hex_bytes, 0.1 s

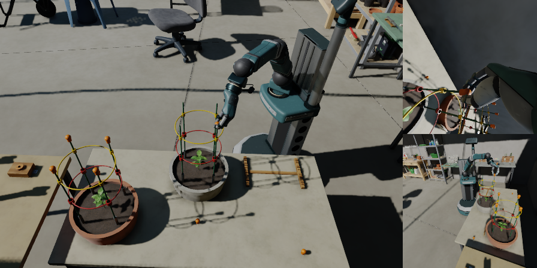R 79 784 832, -50 87 1, -2 0 -100, 12, tips 15 32 125, 24 59 126, 6 60 125. Base. Camera 1911, 1 71 70, 100 -2 0

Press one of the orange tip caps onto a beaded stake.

800800800800800800FFF800800800800800800800800800800800800
